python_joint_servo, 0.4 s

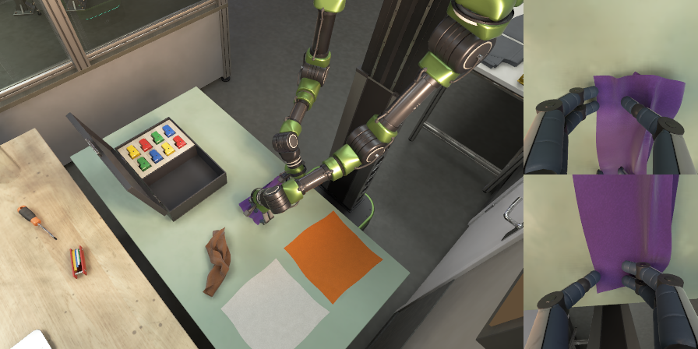R joints -26 -5 91 37 -72 106, 387 -9 867, 1 -3 -100, 4 -100 3, 29, tips 0 -23 145, 12 23 146, -12 22 146. L joints -16 25 51 44 -70 91, 576 3 867, 0 -3 -100, -3 -100 3, 30, tips 0 23 145, 12 -25 146, -12 -23 146. Torso joints 791. Base. Camera 1015 444 2084, -39 -39 -83, -74 67 3
right.servo_j([-0.449, -0.094, 1.590, 0.640, -1.256, 1.849])
right.gripper.move(0.029)
right.move_thumb(0.000, -0.023, 0.145)
right.move_index(0.012, 0.023, 0.146)
right.move_middle(-0.012, 0.022, 0.146)
left.servo_j([-0.275, 0.434, 0.891, 0.760, -1.218, 1.583])
left.gripper.move(0.030)
left.move_thumb(0.000, 0.023, 0.145)
left.move_index(0.012, -0.025, 0.146)
left.move_middle(-0.012, -0.023, 0.146)
torso.move(0.791)
base.move(0.000, 0.000, 0.000)

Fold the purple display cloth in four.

right.servo_j([-0.438, -0.100, 1.590, 0.636, -1.261, 1.840])
right.gripper.move(0.023)
right.move_thumb(0.000, -0.019, 0.145)
right.move_index(0.012, 0.021, 0.146)
right.move_middle(-0.012, 0.020, 0.146)
left.servo_j([-0.285, 0.440, 0.875, 0.768, -1.206, 1.582])
left.gripper.move(0.024)
left.move_thumb(0.000, 0.021, 0.145)
left.move_index(0.012, -0.021, 0.146)
left.move_middle(-0.012, -0.020, 0.146)
